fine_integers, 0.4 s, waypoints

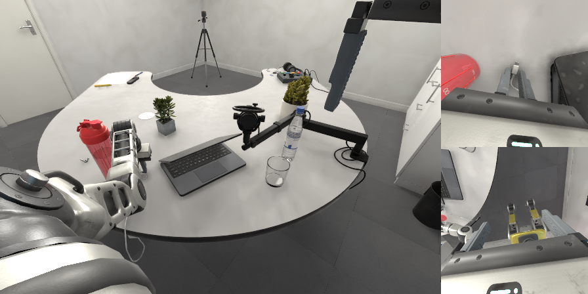R 340 28 483, 0 0 -100, 0 -100 0, 110. L 345 660 17, 9 10 -99, 76 -65 0, 18. Camera 107 55 571, 61 50 -61, 64 -77 0
34022,2838,48271,-31412,-3,-2,11000,34550,66026,1718,-27997,-12807,-1924,1773

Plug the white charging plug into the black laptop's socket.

34021,2834,48274,-31411,-2,-2,11000,34545,66039,1757,-27996,-12801,-1938,1773
